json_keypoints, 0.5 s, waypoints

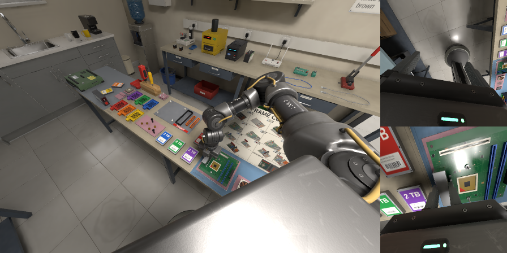R 388 -250 41, 0 0 -100, -86 -52 0, 23. L 477 416 438, 0 0 -100, 0 -100 0, 110. Base. Camera 121 -30 700, 59 -25 -77, -39 -92 0
{"right": {"points": [387.4, -250.1, 160.6, 406.2, -238.4, 40.7, 369.1, -260.9, 40.5]}, "left": {"points": [477.5, 415.8, 557.7, 477.4, 350.7, 437.7, 477.4, 480.7, 437.6]}, "base": [0.0, 0.0, 0.000]}

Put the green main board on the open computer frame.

{"right": {"points": [395.2, -253.4, 244.5, 404.1, -249.1, 124.5, 386.6, -258.8, 124.5]}, "left": {"points": [477.6, 416.0, 557.6, 477.5, 350.9, 437.6, 477.5, 480.9, 437.5]}, "base": [0.1, 0.0, 0.000]}
